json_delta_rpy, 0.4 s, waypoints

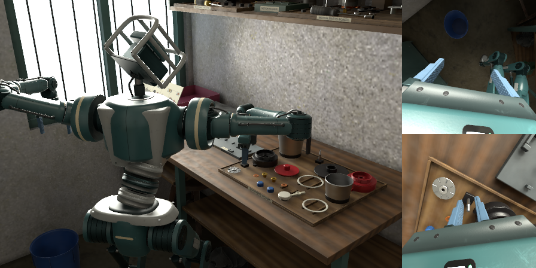R 305 -329 43, 0 1 -100, 100 -1 0, 26. L 195 476 160, -1 0 -100, 17 -99 0, 110. Base. Camera -1211 -536 779, 90 23 -38, 24 -97 -3

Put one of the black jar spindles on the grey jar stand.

{"right": {"position": {"x": -0.1, "y": 0.1, "z": 0.2}, "grip": 0.00}, "base": {"forward": 0.0, "left": -0.2, "turn_left": 0.0}}
